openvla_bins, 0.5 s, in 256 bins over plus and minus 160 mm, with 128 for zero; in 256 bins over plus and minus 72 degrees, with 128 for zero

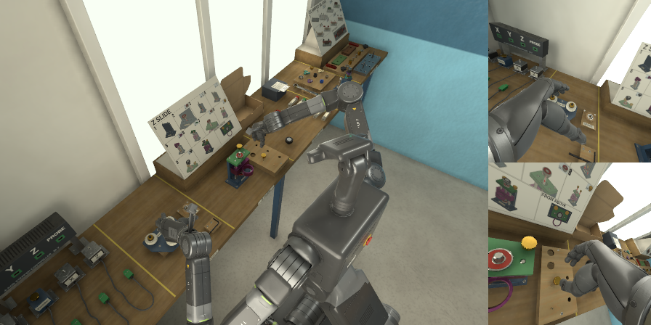R 68 -96 1417, 2 67 74, -41 -67 62, 36, tips 15 21 124, 24 73 125, 6 72 125, -10 40 66, -21 39 60. L -231 194 1082, 6 -14 99, 100 3 -5, 96, tips 15 12 123, 21 -106 124, 4 -106 125, -13 -107 122, -28 -104 102. Base. Camera 1145, -2 -67 -74

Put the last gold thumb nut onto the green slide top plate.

145 137 149 127 105 103 96 128 128 128 128 128 128 128 128 128 128 128 128 128 128 128 128 128 128 128 128 128 255 128 128 128 128 128 128 128 128 128 128 128 128 128 128 128 128 128 128
